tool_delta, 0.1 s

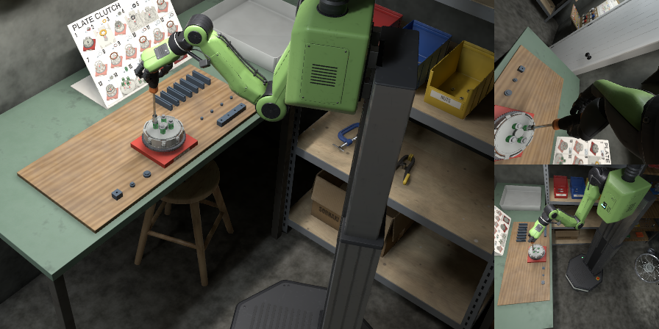R -221 1155 1573, -21 86 46, -91 0 -41, 23, tips 15 25 124, 24 59 125, 6 68 125, -11 43 56. Base. Camera 2317, 3 69 73, 100 -4 0

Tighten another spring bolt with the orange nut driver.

R493500503503505506485t501515496i499493498m500492497r500500500 B500500500
